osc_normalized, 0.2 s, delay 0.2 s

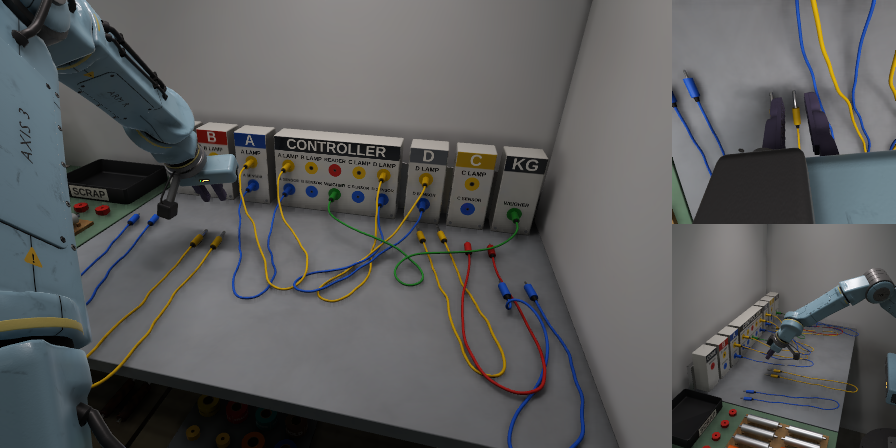R 684 280 910, 51 -1 -86, 18 -98 12, 21. Base. Camera 37 -130 1238, 86 21 -47, 25 -97 1

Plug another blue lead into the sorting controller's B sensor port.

[-0.045, 0.278, -0.029, 0.047, 0.012, 0.024, 0.43, 0.000, 0.000, 0.000]
